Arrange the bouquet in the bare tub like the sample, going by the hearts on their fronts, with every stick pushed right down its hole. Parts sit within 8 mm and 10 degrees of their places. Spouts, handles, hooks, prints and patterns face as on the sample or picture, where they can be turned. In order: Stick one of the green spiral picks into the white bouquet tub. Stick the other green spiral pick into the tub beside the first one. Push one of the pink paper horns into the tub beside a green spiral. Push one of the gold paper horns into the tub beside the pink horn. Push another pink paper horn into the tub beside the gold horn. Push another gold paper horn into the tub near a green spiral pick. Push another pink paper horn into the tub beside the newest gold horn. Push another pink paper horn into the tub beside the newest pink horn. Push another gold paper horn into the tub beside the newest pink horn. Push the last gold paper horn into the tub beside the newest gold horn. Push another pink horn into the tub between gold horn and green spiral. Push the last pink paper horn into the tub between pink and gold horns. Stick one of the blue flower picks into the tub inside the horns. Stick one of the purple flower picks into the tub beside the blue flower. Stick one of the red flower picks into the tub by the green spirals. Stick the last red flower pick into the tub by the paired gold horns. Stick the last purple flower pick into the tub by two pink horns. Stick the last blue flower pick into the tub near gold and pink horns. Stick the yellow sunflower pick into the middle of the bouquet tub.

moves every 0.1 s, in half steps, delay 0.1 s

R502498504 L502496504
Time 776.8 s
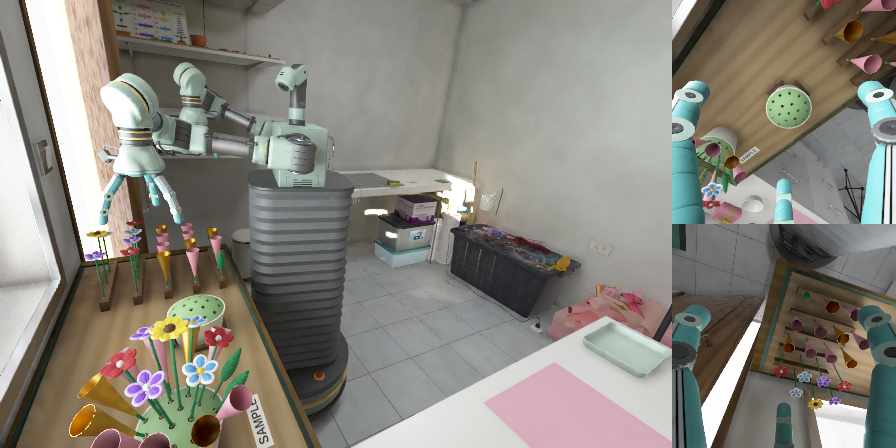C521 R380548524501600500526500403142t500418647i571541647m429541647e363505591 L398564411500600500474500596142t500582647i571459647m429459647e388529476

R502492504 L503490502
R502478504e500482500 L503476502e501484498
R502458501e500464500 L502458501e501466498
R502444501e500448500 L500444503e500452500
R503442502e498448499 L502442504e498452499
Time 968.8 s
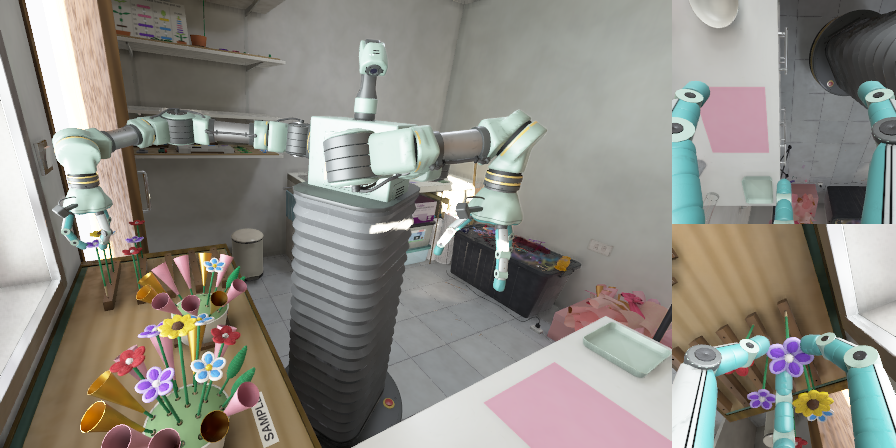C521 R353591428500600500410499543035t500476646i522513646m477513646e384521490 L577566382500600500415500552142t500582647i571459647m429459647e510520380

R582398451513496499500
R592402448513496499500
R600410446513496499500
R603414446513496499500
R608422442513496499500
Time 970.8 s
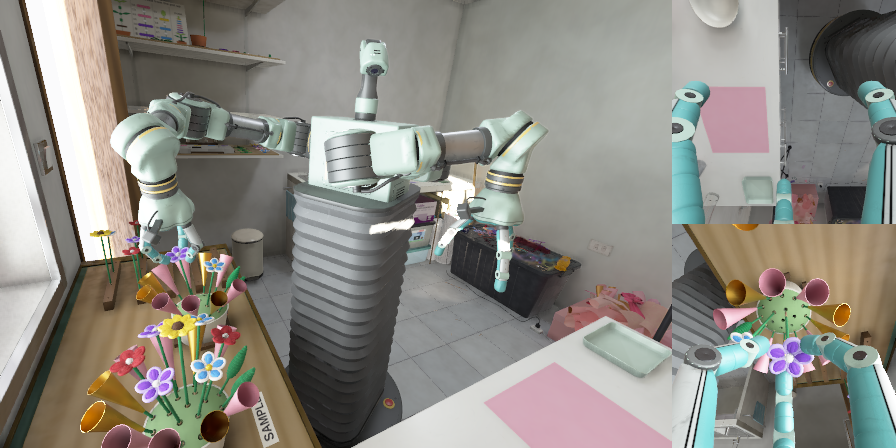C521 R425578389500596527406491532035t500476646i522513646m477513646e412513443 L577567382500600500415500552142t500582647i571459647m429459647e510520380

hold
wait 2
R499498504
R498498506
hold
hold
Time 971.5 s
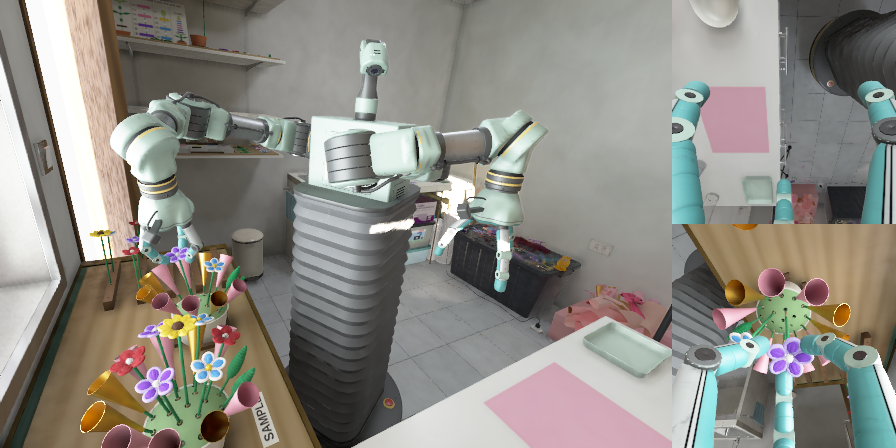C521 R424578390500596527406491532035t500476646i522513646m477513646e412513443 L577567382500600500415500552142t500582647i571459647m429459647e510520380

hold
R504508505
R504518508
R505526511
R502524511
R500522510
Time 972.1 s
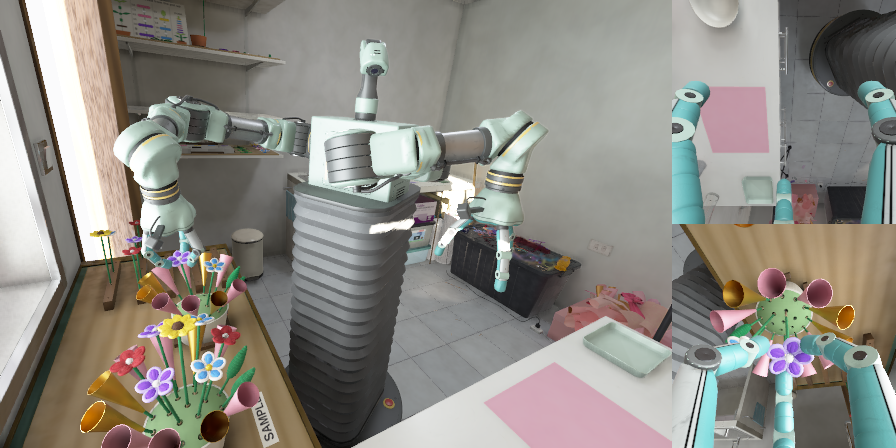C521 R425582391500596527406491532035t500476646i522513646m477513646e411515443 L577567382500600500415500552142t500582647i571459647m429459647e510520380

R500518510
hold
R501506506
hold
hold
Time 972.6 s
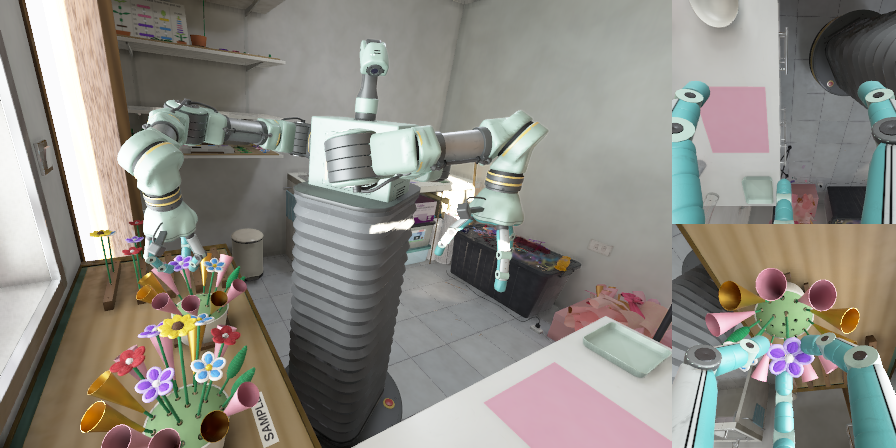C521 R425584391500596527406491532035t500476646i522513646m477513646e410517444 L577567382500600500415500552142t500582647i571459647m429459647e510520380

hold
R501506506t500509497i487492494m513493495
R501514508t500513495i482489491m518490492
R502522511t500514494i481489490m518489491
R501528513
R499530514
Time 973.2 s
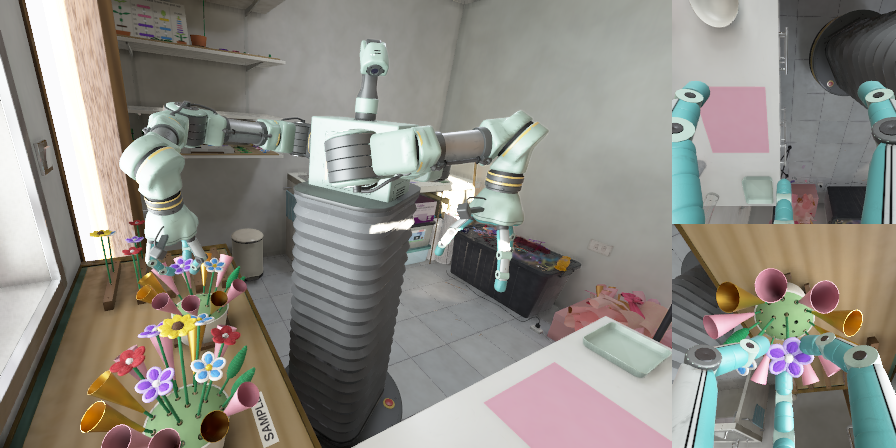C521 R425587392500596527406491532034t500476646i522513646m478512646e409519444 L577567382500600500415500552142t500582647i571459647m429459647e510520380

R501528513
R500520510
hold
hold
hold
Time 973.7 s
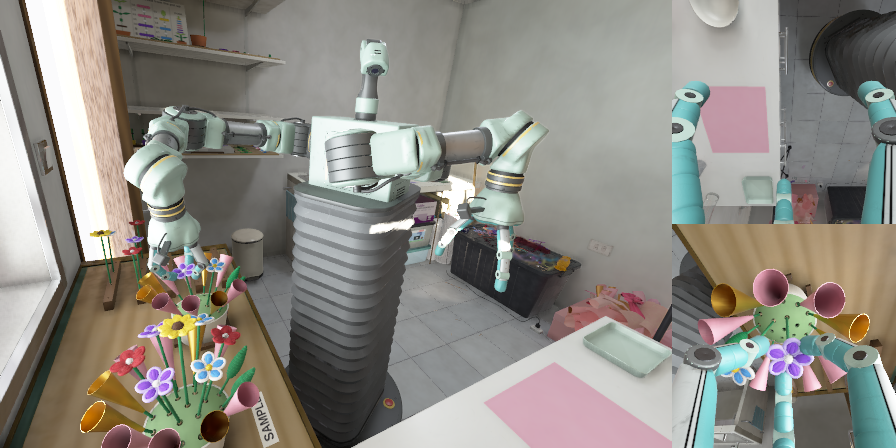C521 R425589393500596527406491532034t500476646i521513645m478512645e408520445 L578567382500600500415500552142t500582647i571459647m429459647e510520380

hold
R498504506t500507498i491494497m509495497
R498500506t500501500i499500500m501500500
R499498504t500499500i501501500m499501500
R498494503t500498500i502501500m498501500
R500482500t500496500i503502500m497501500
R498466496499502502500t500491500i507504500m493504500
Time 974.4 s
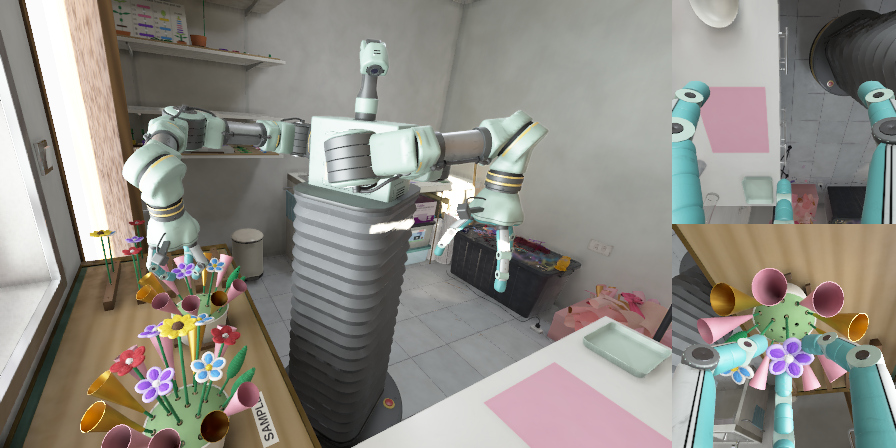C521 R425589393500596528406491532040t500472646i524514646m475514646e409520445 L577567382500600500415500553142t500582647i571459647m429459647e509520380

R487448501494504501500t500490500i509505500m492505500
R467438511487504501500m494504500
R435446535480506500500m497503501
R410464556474508501500
R396492573474510501500
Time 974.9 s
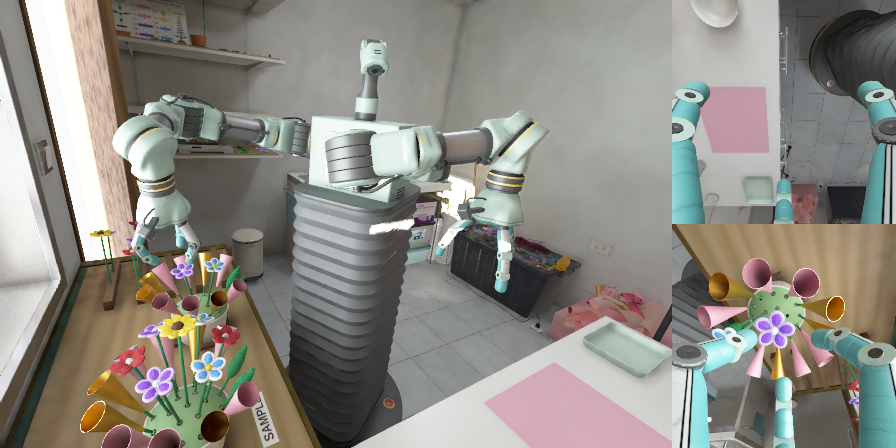C521 R416579396500598518407493536060t500462646i533519646m467519646e401513455 L578567382500600500415500552142t500582647i571459647m429459647e510520380

R396512580477508501500
R402528582483506500500
R406534583487504501500
R410536583490504500500
R412536587
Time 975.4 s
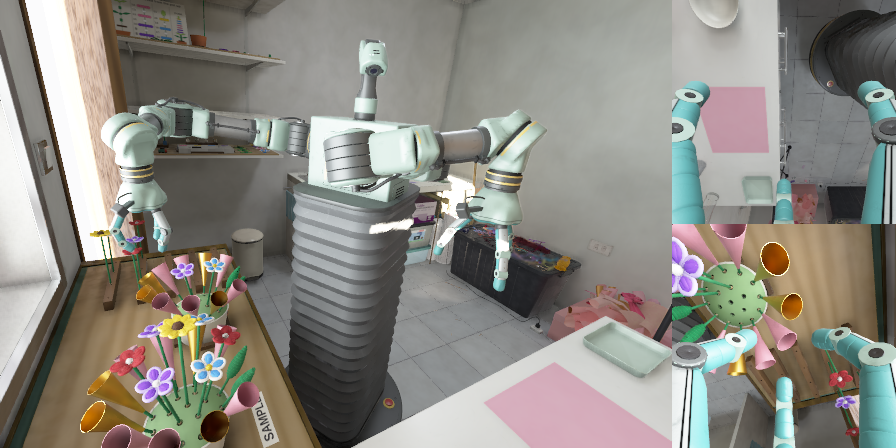C521 R394584413500600504409498541060t500462646i533519646m467519647e387518481 L577566382500600500415500552142t500582647i571459647m429459647e510520380

R413536590494502501500
R415536591
R416534590497502500500
R422534582497502500500
R438532566
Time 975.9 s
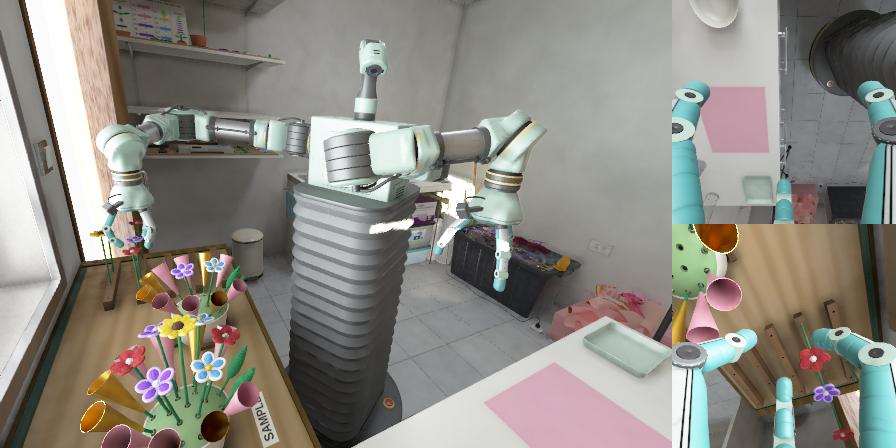C521 R375592432500600501410500543060t500462646i533519646m467519647e383523501 L577566382500600500415500552142t500582647i571459647m429459647e510520380

R458528548497500500500
R479516526
hold
hold
hold
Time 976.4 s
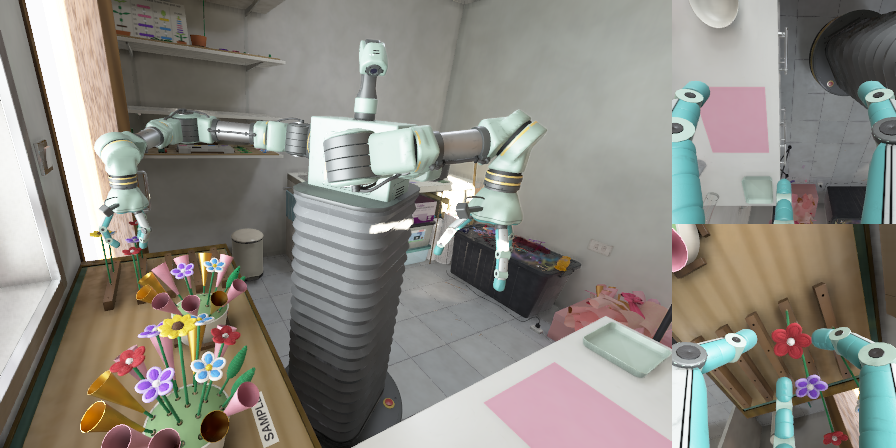C521 R369596438500600500410500543060t500462646i533519646m467519647e382525507 L577566382500600500415500552142t500582647i571459647m429459647e510520380

hold
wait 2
R504496501
R506496499
hold
hold
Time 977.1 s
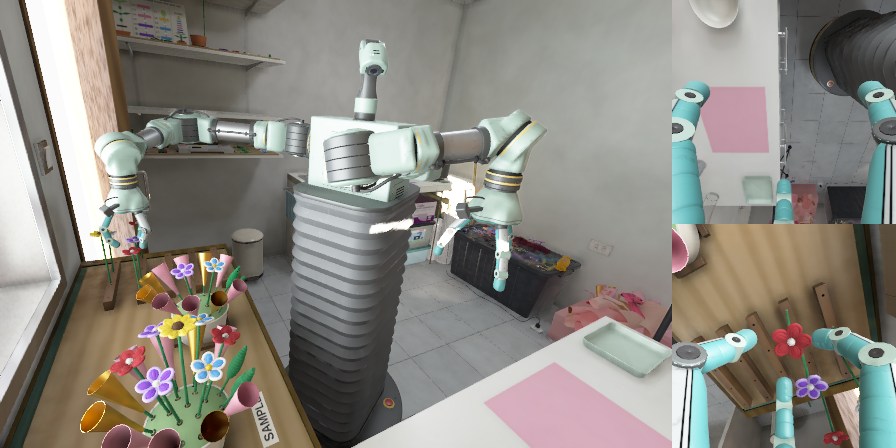C521 R370596438500600500410500543060t500462646i533519646m467519647e382525507 L577566382500600500415500552142t500582647i571459647m429459647e509520380

hold
hold
R501510498
R498524499
R498536499
R500534500
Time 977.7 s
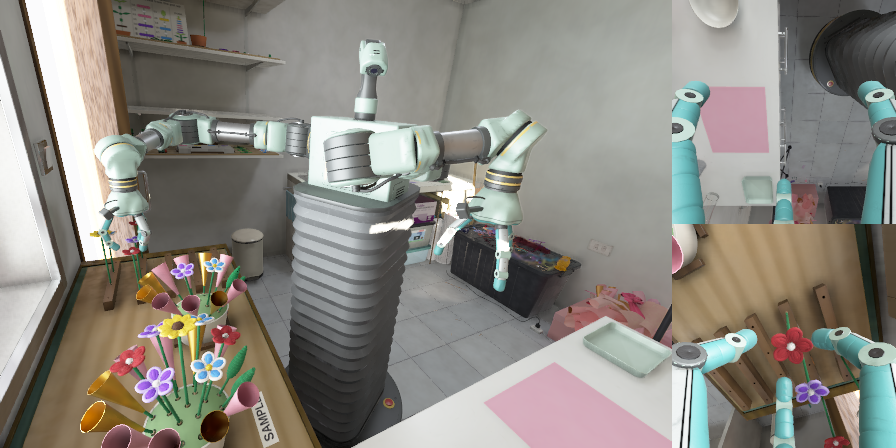C521 R369600438500600500410500543060t500462646i533519646m467519647e382527506 L577566382500600500415500552142t500582647i571459647m429459647e509520380

R503522500
hold
hold
hold
Rt500504500i497498500m504498500
Rt500511500i490495500m510494500
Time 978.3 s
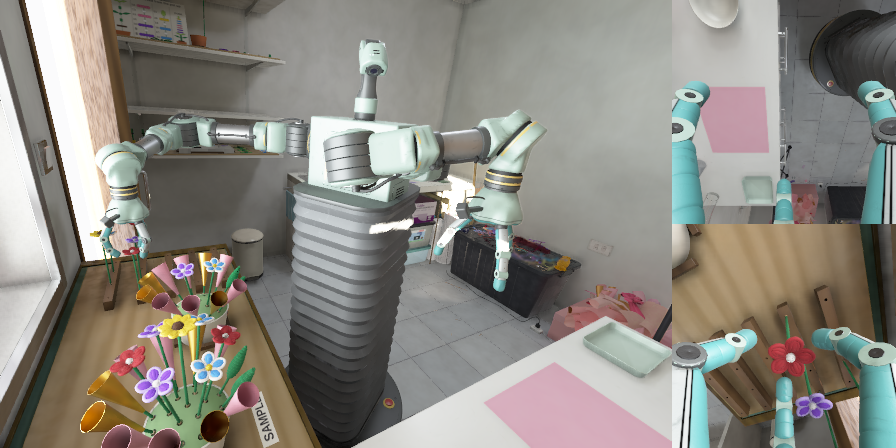C521 R369603438500600500410500543060t500463646i533519646m467519647e382528506 L577566382500600500415500552142t500582647i571459647m429459647e510520380

Rt500511500i490495500m510494500
Rt500510500i491495500m509494500
Rt500504500i497498500m505497500
Rt500500499i499499500m502499499
Rt500503498i495497498m506497497
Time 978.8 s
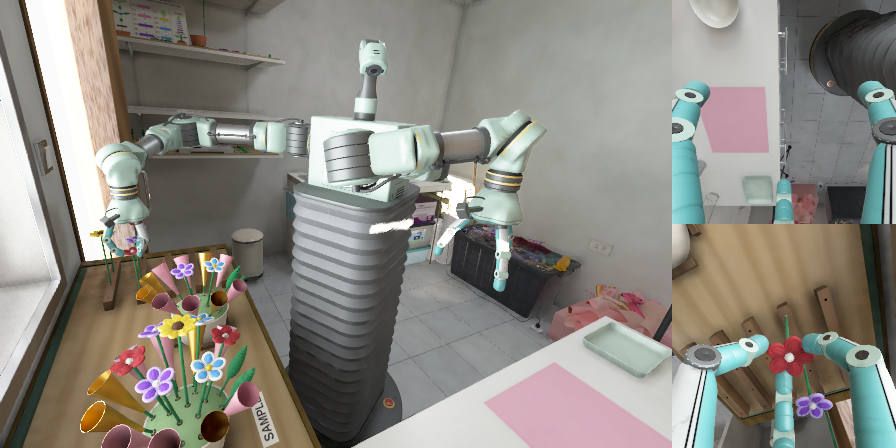C521 R369603438500600500410500543038t500474647i524514647m477513647e382528506 L577566382500600500415500552142t500582647i571459647m429459647e509520380

Rt500507497i491495496m510495495
Rt500508497i489494495m511494495
hold
Ri490495496
Rt500507498
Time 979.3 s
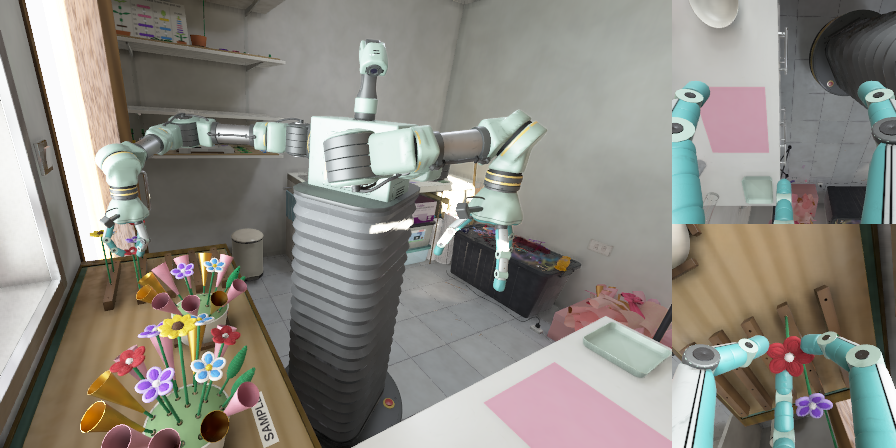C521 R369603438500600500410500543035t500475646i523513646m478512646e382528506 L577566382500600500415500552142t500582647i571459647m429459647e509520380

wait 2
R502474501
R502448501
R503416500
R508400499500502503500
R522384496498504503500
R540376492495508506500
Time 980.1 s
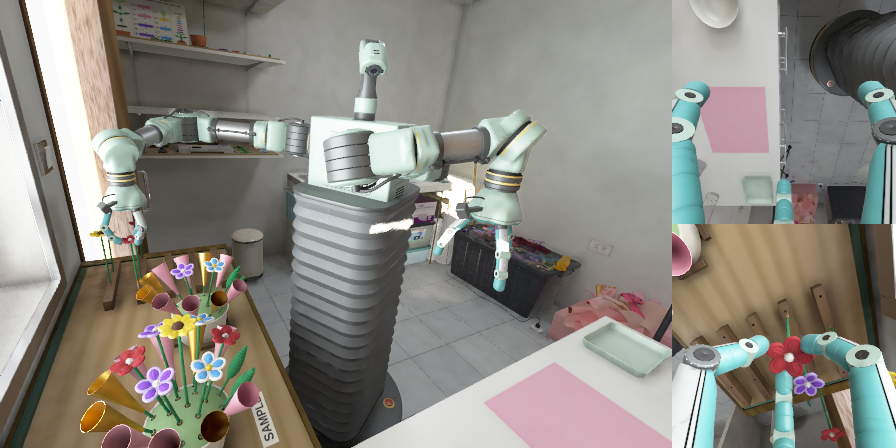C521 R369590437500600500410500543035t500475646i523513646m478512646e383521507 L577566382500600500415500552142t500582647i571459647m429459647e510520380

R562378486494510508500
R581386480493512510500
R599400475493512510500
R609412472492514511500
R620428470492514511500
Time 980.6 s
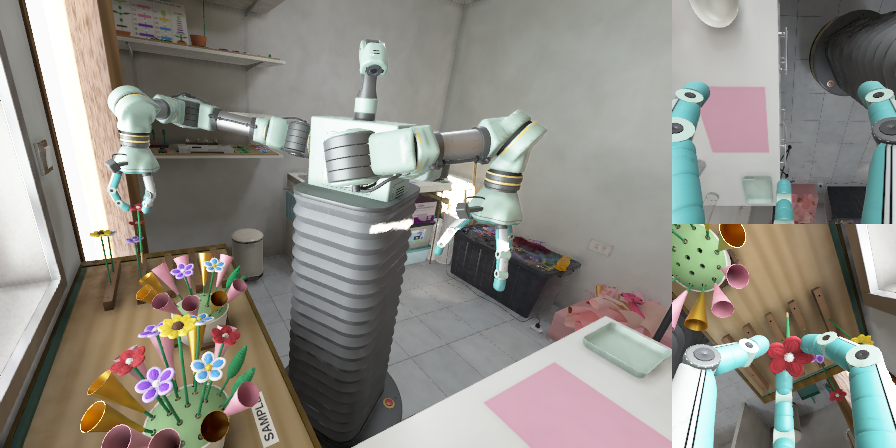C521 R384566433493600495414496550035t500475646i523513646m478512646e384511506 L577566382500600500415500552142t500582647i571459647m429459647e509520380

R627444471490514510500
R636464472490514510500
R638480473490514510500
R639498474490514510500
R639514474491512509500
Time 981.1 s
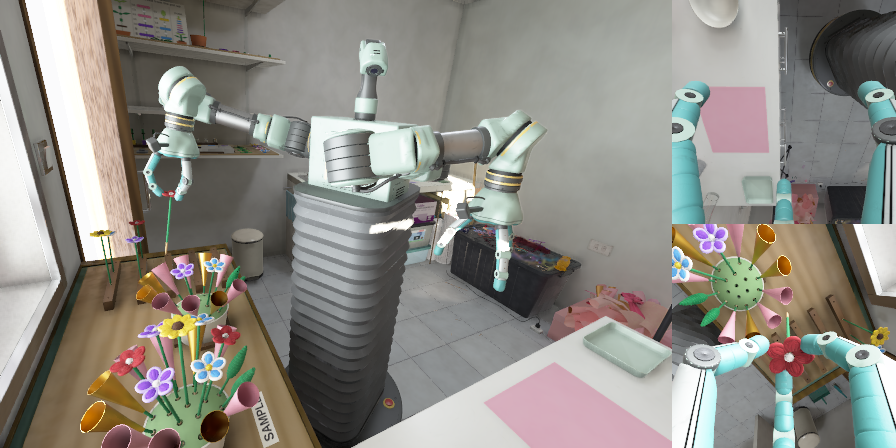C521 R411557427483598489420493560035t500475646i523513646m478512646e387505491 L577566382500600500415500552142t500582647i571459647m429459647e509520380

R635534477491512509500e533512379
R630552477491512509500
R613572480491512509500i490496496m509494496
R594584482493510507500
R559582486494508505500
